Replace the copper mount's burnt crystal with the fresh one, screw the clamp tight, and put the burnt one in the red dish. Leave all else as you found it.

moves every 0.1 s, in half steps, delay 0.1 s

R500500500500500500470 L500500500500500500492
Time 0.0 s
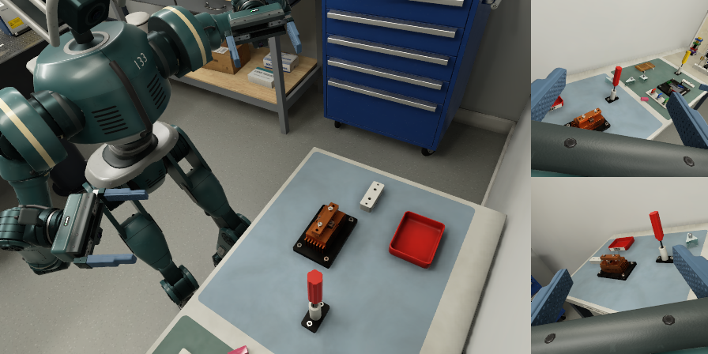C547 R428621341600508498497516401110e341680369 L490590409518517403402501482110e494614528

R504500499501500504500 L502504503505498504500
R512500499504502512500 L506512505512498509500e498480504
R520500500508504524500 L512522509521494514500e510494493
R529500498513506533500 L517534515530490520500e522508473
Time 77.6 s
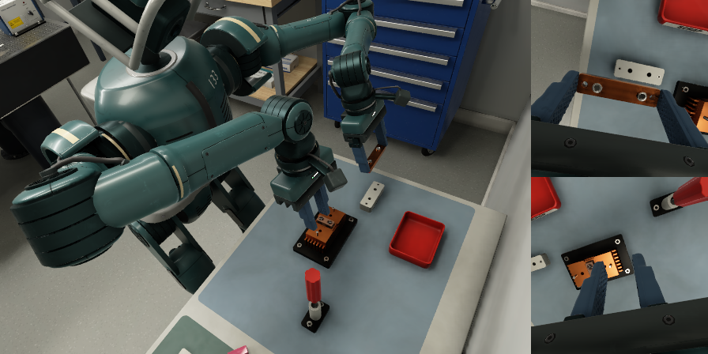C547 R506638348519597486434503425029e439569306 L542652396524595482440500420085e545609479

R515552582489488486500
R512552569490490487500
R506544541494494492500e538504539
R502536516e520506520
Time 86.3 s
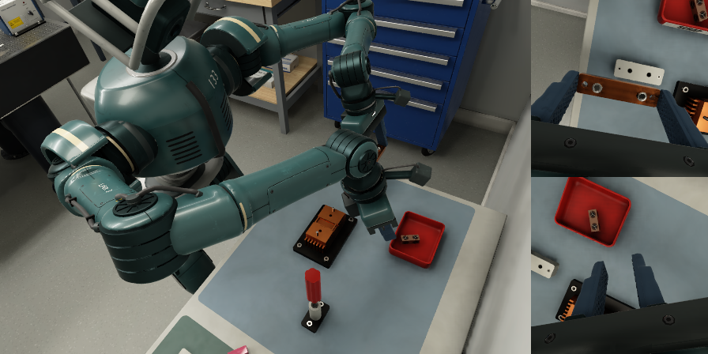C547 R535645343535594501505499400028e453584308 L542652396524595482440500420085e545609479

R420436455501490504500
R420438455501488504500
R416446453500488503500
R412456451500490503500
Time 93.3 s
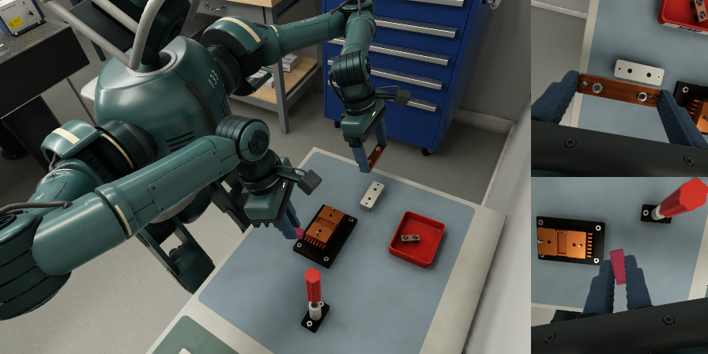C547 R495638343525596491466500406013e425574296 L542652396524595482440500420085e545609479

R557546575499532496500
R555546572499530496500
R550546565499526496500
R534548544499518496500
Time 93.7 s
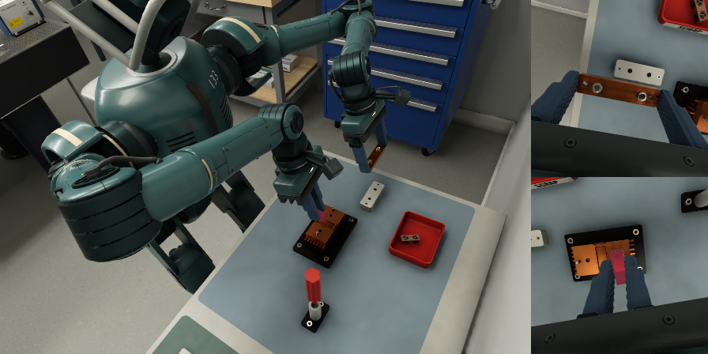C547 R507648358524596485446500416013e447573309 L542652396524595482440500420085e545609479

R517548522500510497500
R505542506
R501534502e511510504
R498518501
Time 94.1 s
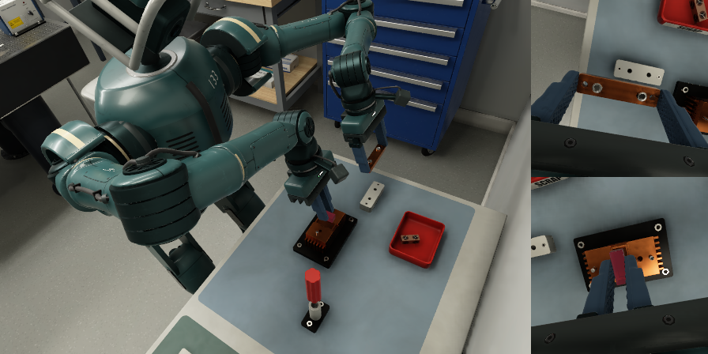C547 R511657363524596483441501420013e457577316 L542652396524595482440500420085e545609479

hold
R499500498
hold
hold
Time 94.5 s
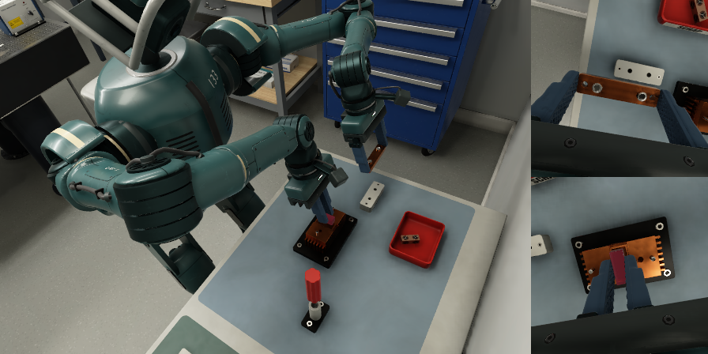C547 R511659363524596483441501419013e457578316 L542652396524595482440500420085e545609479

hold
R498508501
R498514501
R498516501
R500512500
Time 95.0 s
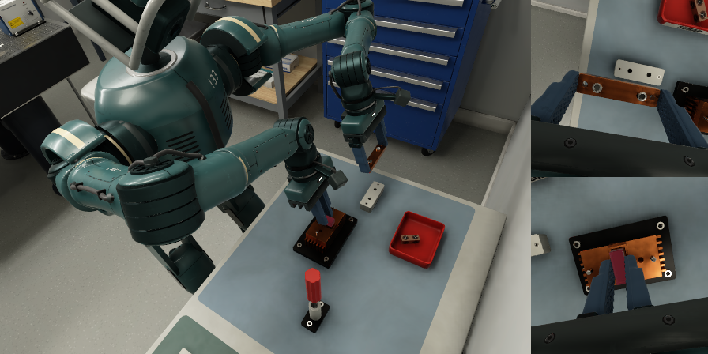C547 R511661363524596483441501419013e458578316 L542652396524595482440500420085e545609479

R500510500
R500508500
R500506500
hold
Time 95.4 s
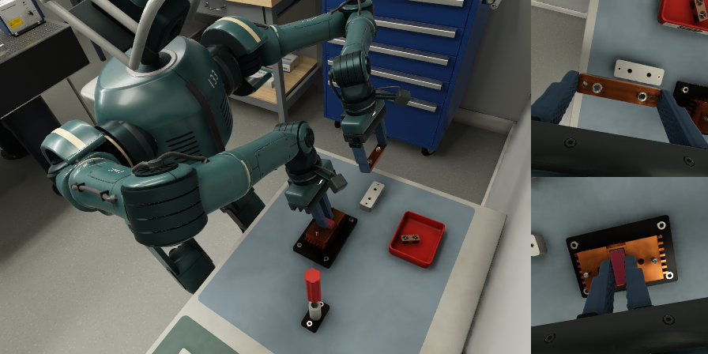C547 R511663363524596483441501419013e459579316 L542652396524595482440500420085e545609479

hold
R500502500500500500514
hold
hold
hold
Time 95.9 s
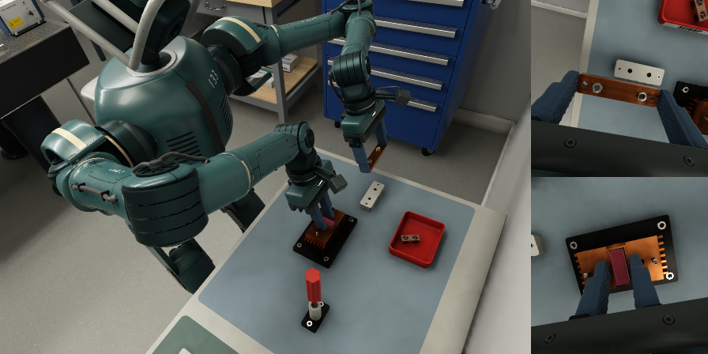C547 R511663363524596483441501419027e459580316 L542652396524595482440500420085e545609479

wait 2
R500490500
R500472500
R498452494 L494498495
R498436481 L484498482
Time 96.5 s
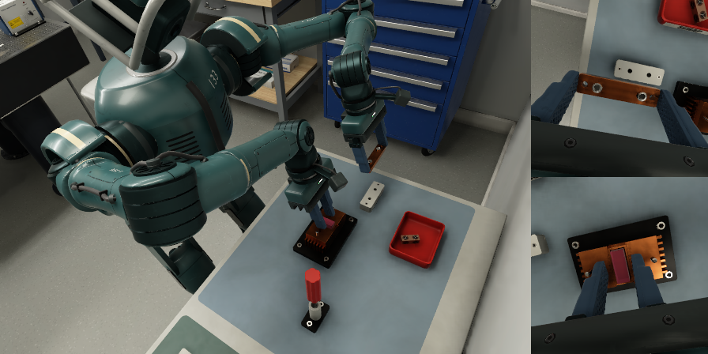C547 R511661363524596483441501419027e458579316 L542652396524595482440500420085e545609479

R496428458500500500518 L469496466
R492428433501500502500 L454496450
R488432419502500503500 L441494439
R489432413 L435494431
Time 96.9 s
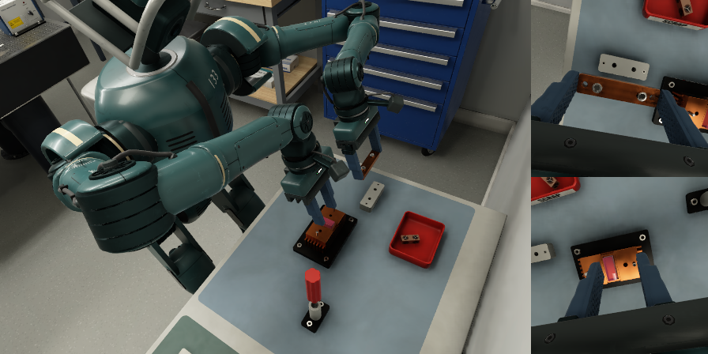C547 R510646355524596483441501419041e449573310 L536652390524595482440500420085e548609470

R489432410500500503500e459494476 L433494428e507486391
R489432413501500504500e438488472 L431494429
R488446411 L432494431500500500500
R487468407501500502500 L433496433
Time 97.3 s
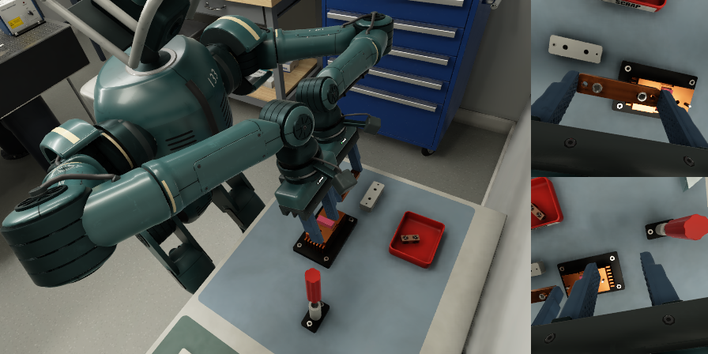C547 R507632336522596485441501419045e435571302 L522651375525595482441500420085e549607447

R490486417500500503500 L447504444
R493498438 L470522467
R496500465 L487532487
L495532496
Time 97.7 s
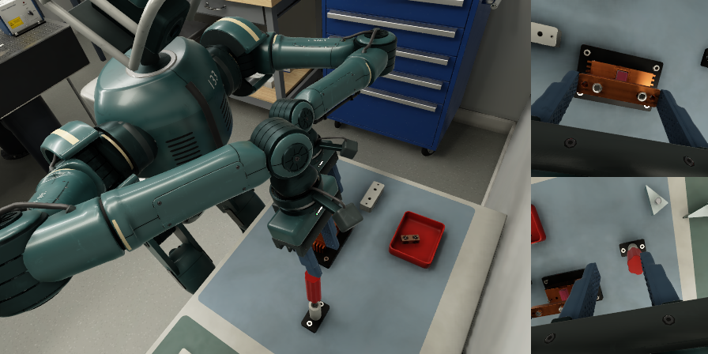C547 R505627319521597485441501419045e426573297 L511652364525595482441501420085e546608430

R500502497 L499522498
hold
L501502502
hold
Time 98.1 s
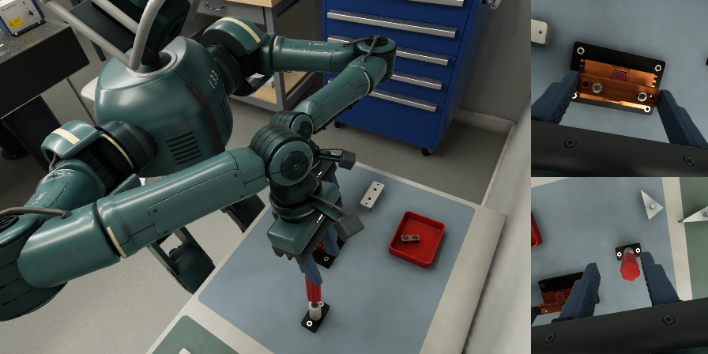C547 R505628318521597485441500419045e425574296 L510657363525595482441500420085e546610430

hold
R497508502502504503500 L500502500
R494518502508508507500 L500506500
R491532502513514510500 L500506500
R487544500515520513500 L500506500
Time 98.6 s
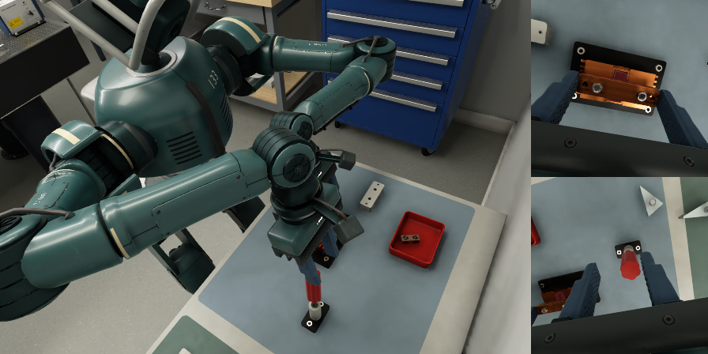C547 R504629318518597487439501421045e425574296 L510658363525595482440500420085e546611430

R484552502518524517500 L497504500
R482556503517522519500 L498504501
R487564503515518516500 L500504500502500499500
R491572502509514511500e514526495
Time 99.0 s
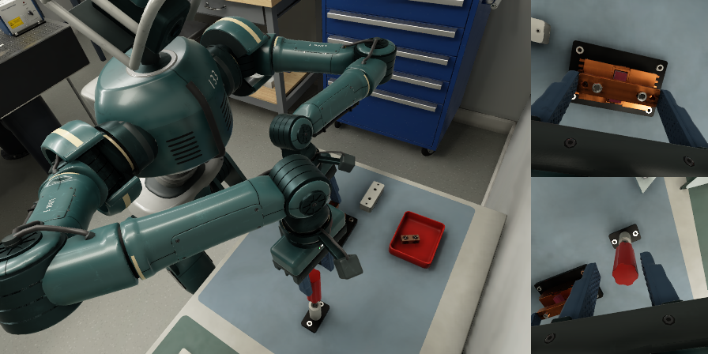C547 R501640318506600497427502431045e428580294 L510659363525595482441500420085e546611430

R496566501505508506500e512522496 L500502500
R498552501 L500502500
R501538502 L500504500
R500526500
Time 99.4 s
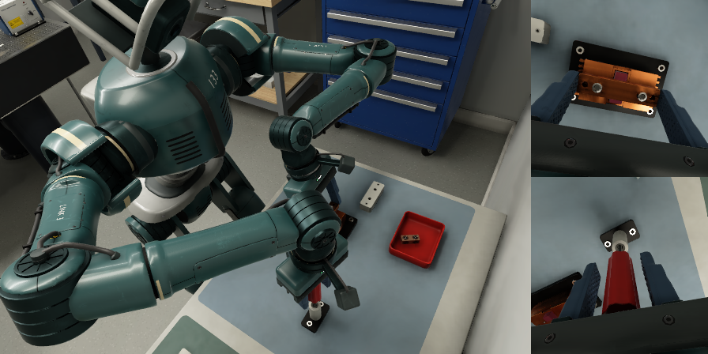C547 R500653319500600502423501436045e431585293 L510660363525595483441501420085e546612430

R500512500
L500500500
R498504501
L500500500
R500504500500500500460 L500500500500500500517
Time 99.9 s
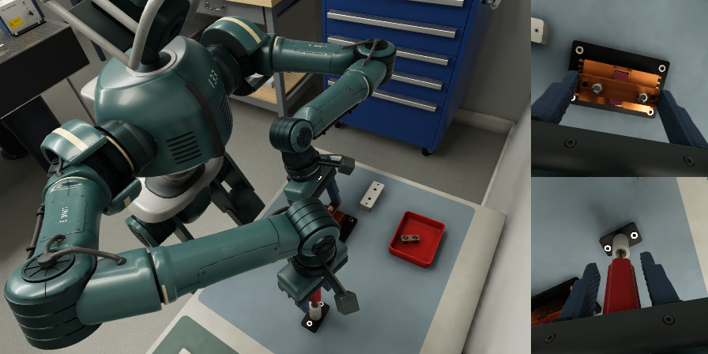C547 R500656319500600501423501436045e431586293 L510661363525595483441501420085e546612430

R499504498500500500460
R499504498500500500461
hold
hold
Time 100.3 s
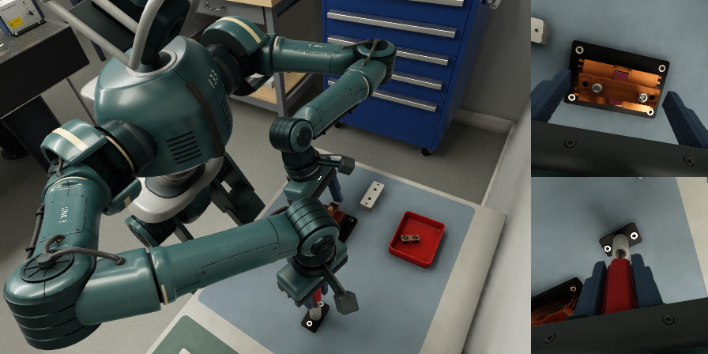C547 R500656319500600501423501436025e431586293 L510661363525595483441501420102e546612430

hold
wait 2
L500498500
L500484500
R500502503500496500500 L501466502
